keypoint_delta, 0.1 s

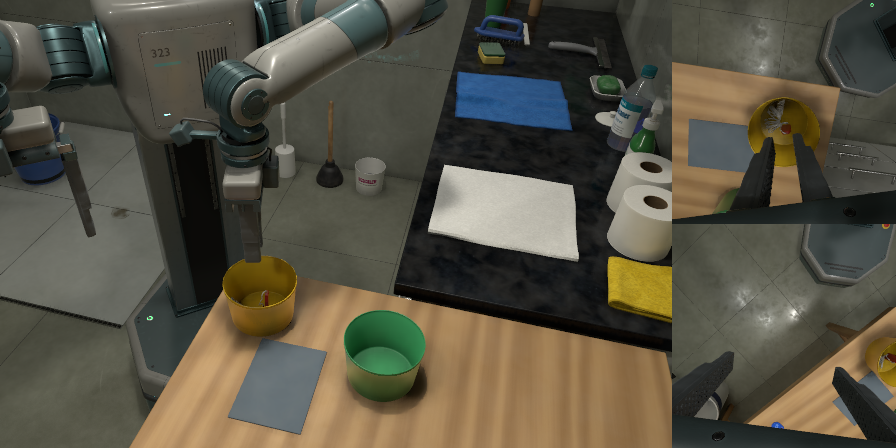R -378 482 553, 0 100 0, 90 0 43, 128. L -116 591 666, 0 100 0, -3 0 100, 24. Camera 742, 1 63 78, 100 -2 0

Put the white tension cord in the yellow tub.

R500500500500500500500500500 L500458500500500501500501501
